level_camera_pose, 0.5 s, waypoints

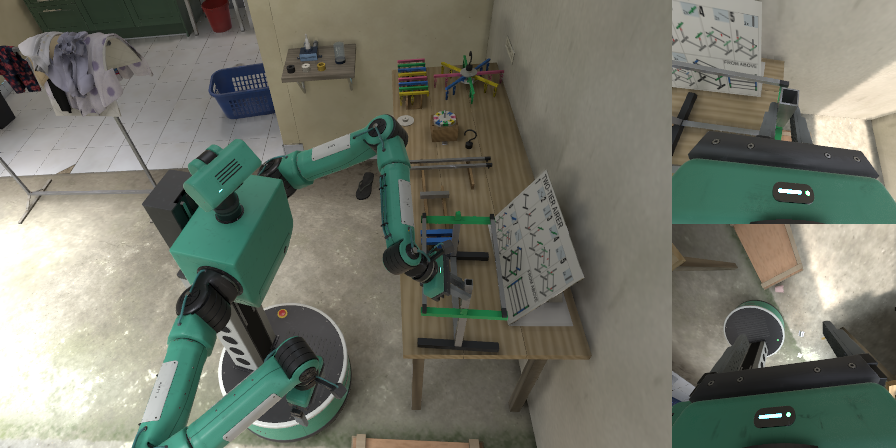R -180 1085 411, 0 100 0, -32 0 -95, 110. L 215 1027 644, 76 65 -10, -12 0 -99, 19. Base. Camera 1340, -8 75 66, 99 11 0
R455771353500600500468500405110 L554757411576565490488500401019 B500500500

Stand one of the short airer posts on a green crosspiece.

L554760411576564490487499401000
